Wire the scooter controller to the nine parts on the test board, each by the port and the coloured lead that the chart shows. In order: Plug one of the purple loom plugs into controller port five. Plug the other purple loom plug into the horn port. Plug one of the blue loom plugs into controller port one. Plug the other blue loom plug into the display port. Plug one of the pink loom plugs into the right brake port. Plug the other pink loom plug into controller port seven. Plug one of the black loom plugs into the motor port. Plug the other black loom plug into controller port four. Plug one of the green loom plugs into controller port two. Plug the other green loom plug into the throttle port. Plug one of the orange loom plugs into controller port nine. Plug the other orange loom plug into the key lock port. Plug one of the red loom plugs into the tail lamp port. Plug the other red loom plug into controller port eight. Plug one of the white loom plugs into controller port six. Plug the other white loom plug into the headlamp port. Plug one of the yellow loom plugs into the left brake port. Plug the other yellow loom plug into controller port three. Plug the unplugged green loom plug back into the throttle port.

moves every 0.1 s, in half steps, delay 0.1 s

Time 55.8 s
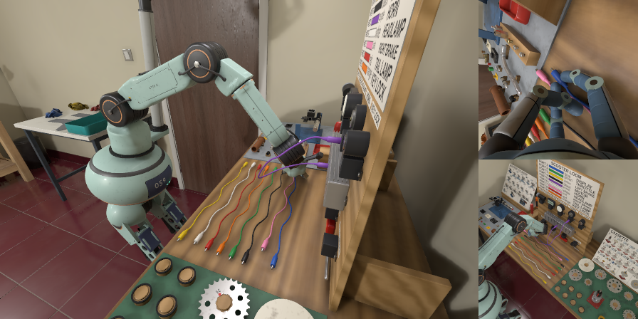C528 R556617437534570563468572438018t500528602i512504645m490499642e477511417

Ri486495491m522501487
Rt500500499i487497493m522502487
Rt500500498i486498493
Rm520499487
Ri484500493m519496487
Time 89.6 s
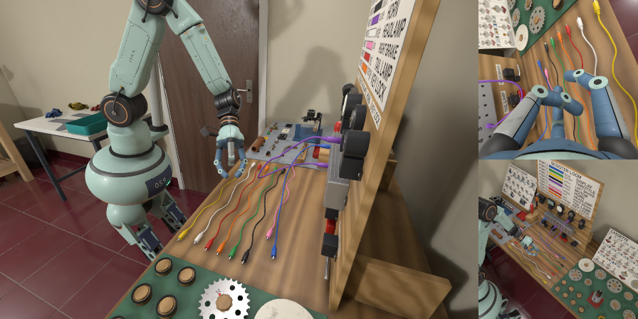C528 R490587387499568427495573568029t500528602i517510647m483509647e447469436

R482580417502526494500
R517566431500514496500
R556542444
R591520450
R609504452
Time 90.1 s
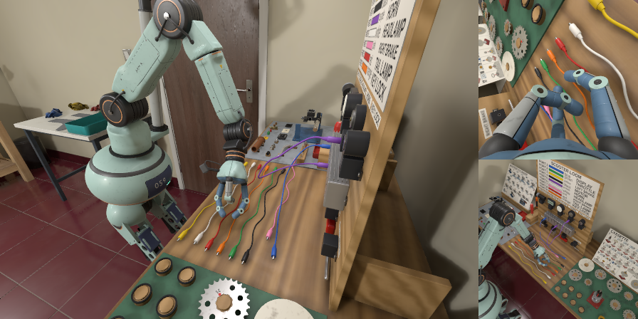C528 R490606366485570430514572568029t500528602i517510647m483509647e462485423

R609498458
R598496463
R576500471
R553504478
R527502490
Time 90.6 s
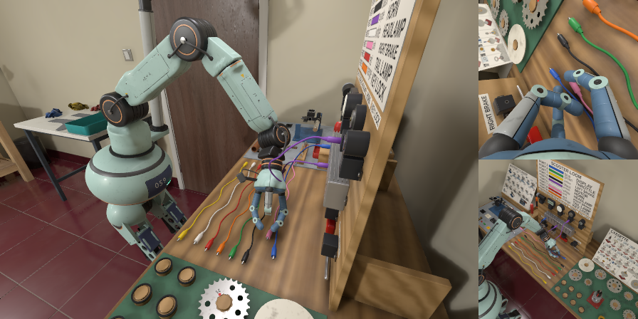C528 R516606355485570430514572568029t500528602i517510647m483509647e471498419

hold
hold
R500500500500498500500
hold
R500502498
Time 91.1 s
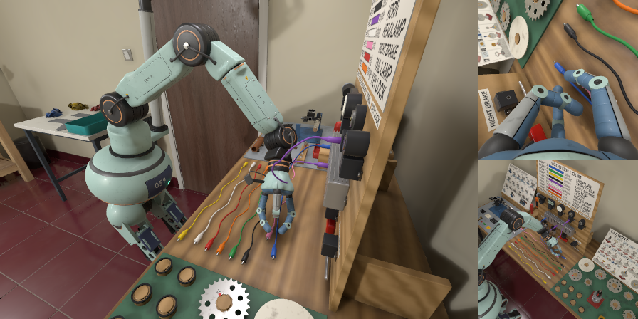C528 R519607354486570430513572568029t500528602i517510647m483509647e472500418

R497504486500502500500
R496508474500504500500
R496512470500504500500
R496516472500504498500
R497520478500504500500
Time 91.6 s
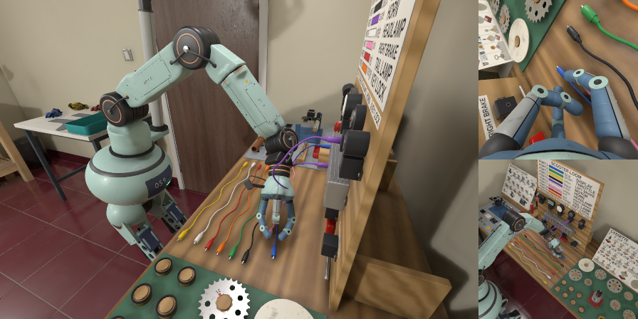C528 R519608349484570430514572568029t500528602i517510647m483509647e472502416

R497520482500504500500
R497520490
R498522496
R500520500
R502516500
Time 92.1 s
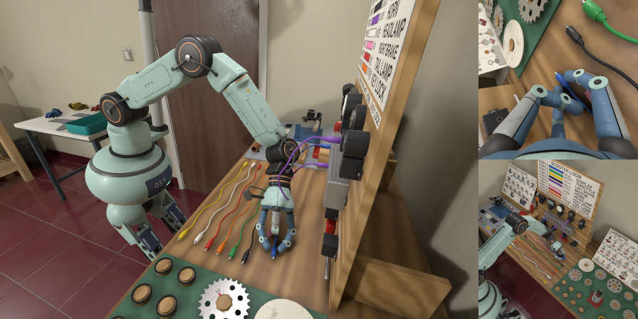C528 R518614345483570430516572568029t500528602i517510647m483509647e474507413

R500512500
Ri500504501m500504501
Ri500507502m499507501
R500506498i501511503m499511502
Ri488501501m511502501
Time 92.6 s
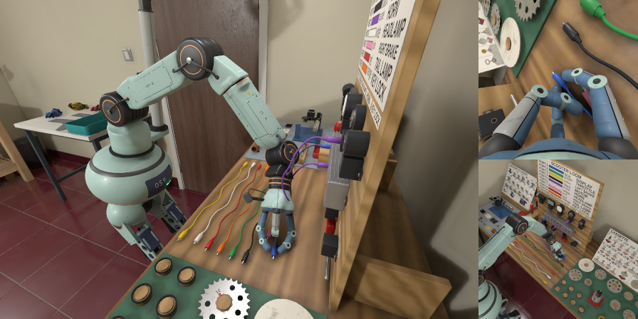C528 R518615346483570430517572568026t500528602i516506646m484506646e474508413

Ri482495492m518494492
Ri484495492m516494492
Ri489499494m511498494
Ri489502496m511502496
Ri490503496m510503496
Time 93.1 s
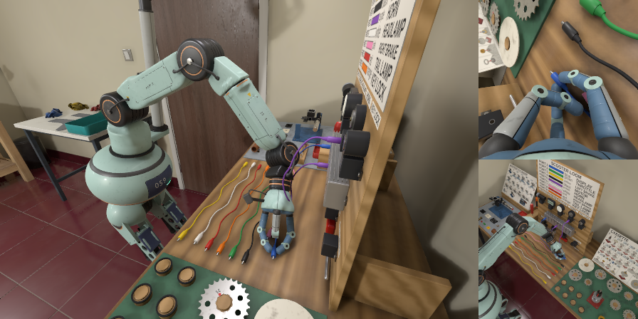C528 R518616346483570430516572568019t500528602i511503645m488503645e474508412

Rt500500499
Rt500500498i490502496m510502496
hold
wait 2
Rt500500502i489496497m511496497
Ri482492488m518493488
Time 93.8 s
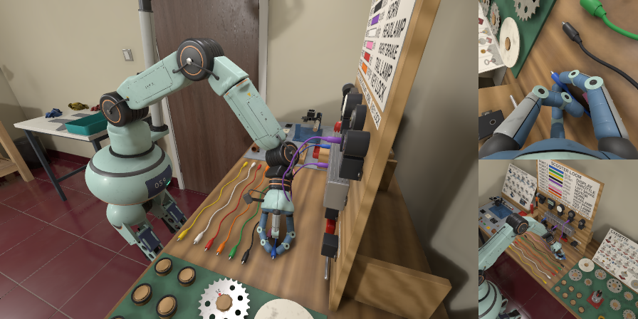C528 R518616345483570430517572568020t500528600i511504645m488504645e474508412

Ri482493488
Rm518495488
R500500500i483500491m517498491
Rt500500499
Rt500500498
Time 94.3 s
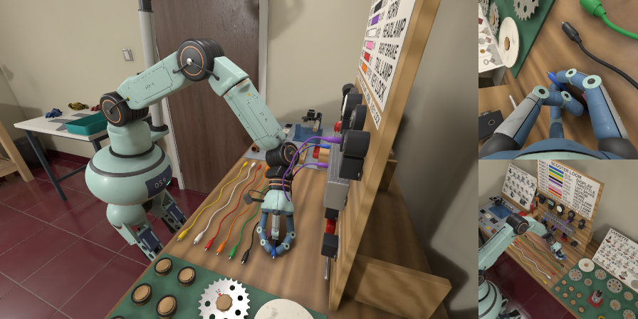C528 R518616345483570430516572568018t500528602i511499643m488500643e474509412

hold
hold
hold
R495486508
R487472517
R464464527
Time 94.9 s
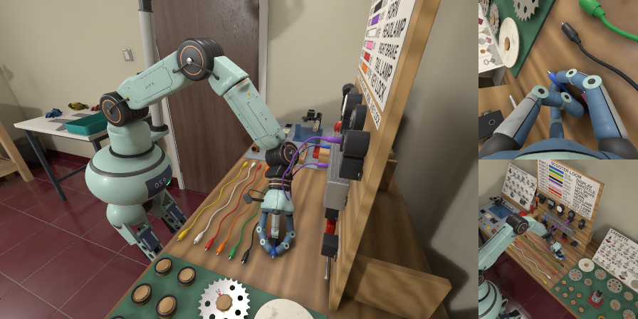C528 R517615346483570430516572568018t500528600i511499643m488500643e474507413

R440466534498498504500
R419468544497494508500
R407470554495488514500
R410464568492482523500
R421456580488476531500
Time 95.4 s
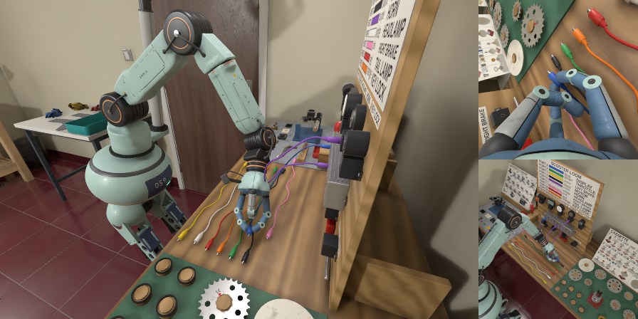C528 R500606357484567427509574566018t500528600i511499643m488500643e466491419

R442444592484472537500
R467436600483468541500
R489430599483468541500
R503426600481468541500
R513422597481466541500
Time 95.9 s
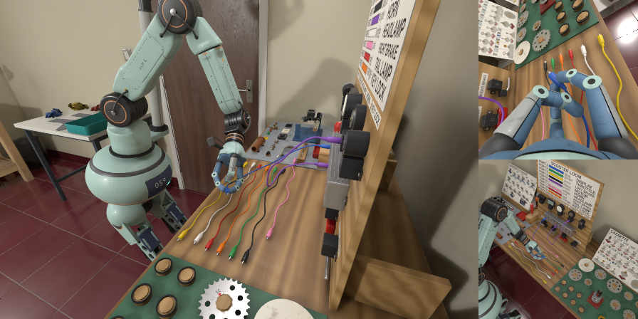C528 R488590381486551415466578552018t500528600i511499643m488500643e460479436

R520420593481466541500
R530416588481466543500
R542414583481466541500
R557418570483466541500
R574420559481466541500
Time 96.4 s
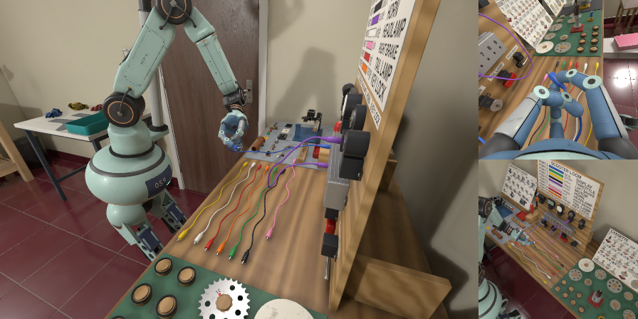C528 R495567406500533406426564522018t500528600i511499643m488500643e452472451

R593432538481466541500
R607444517481466539500
R620454498482466537500
R627464483484470533500
R629474475488476523500
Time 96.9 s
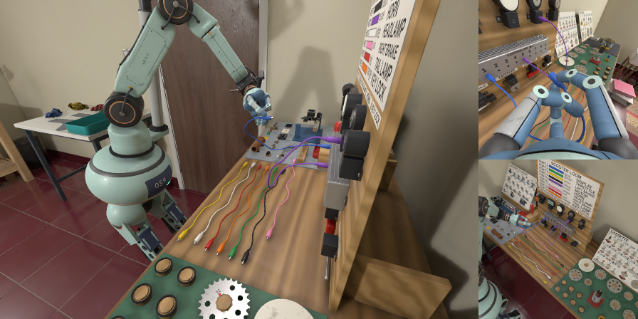C528 R522549414519521404406532488018t500528600i511499643m488500643e453473454

R626480469491482515500
R612486468497490508500
R596490469
R572494475498496500500
R551498483
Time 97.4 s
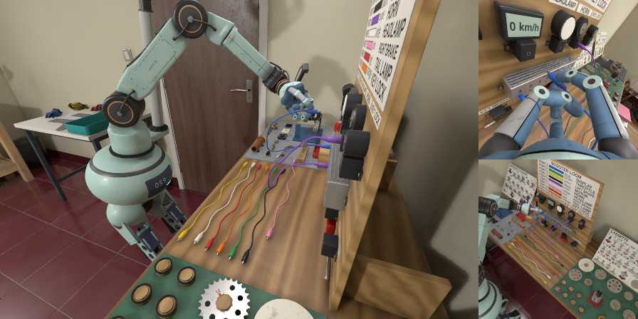C528 R552544406527519406404518477018t500528600i511499643m488500643e464483451

R527500490
hold
hold
hold
hold
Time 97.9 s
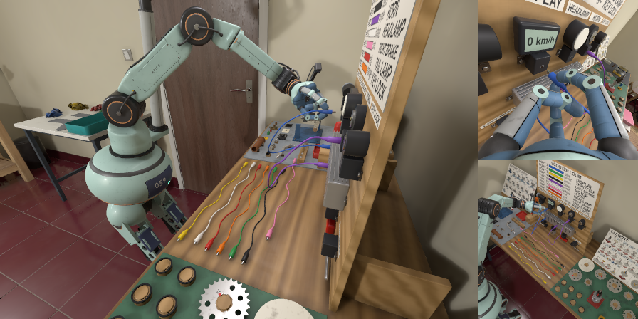C528 R559543403528518406405518475018t500528600i511499643m488500643e468487450

hold
R510498497
R520498495
R520502493500502502500
R513504491
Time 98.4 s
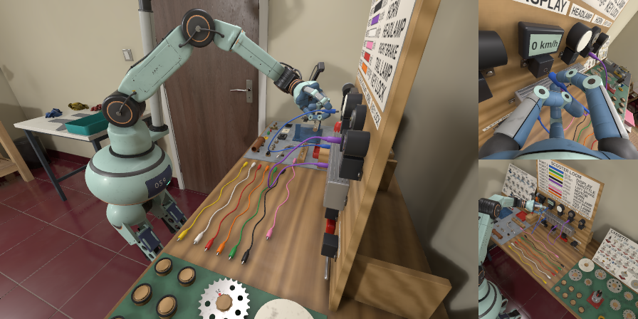C528 R562543403528519406405518475018t500528600i511499643m488500643e469488450

R510502493500500500500
R508500497
hold
hold
hold
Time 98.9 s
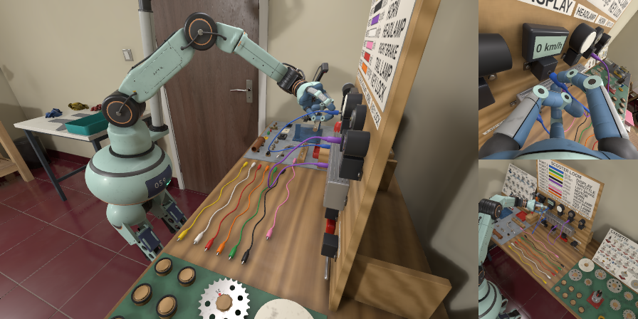C528 R563544402527519406404517476018t500528600i511500643m488501644e471491450

hold
hold
hold
R504498498516500493500
R506496496525500490500
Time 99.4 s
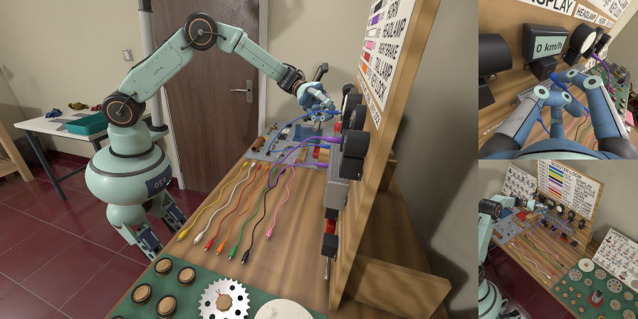C528 R563544402527520406405518476018t500528600i511501643m488501644e471491450

R508498495506498498500
R508504497480498507500
R510506499467500514500
R510504499471500512500
R506502498494500502500
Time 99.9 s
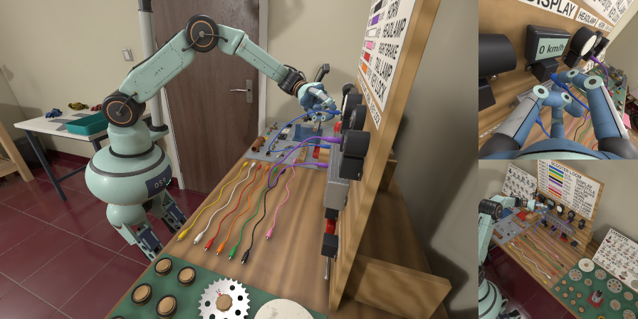C528 R564544402527514405404513475018t500528600i511502644m489503644e472492450

R504500496516500493500
R504498496516500493500
hold
hold
R504502498
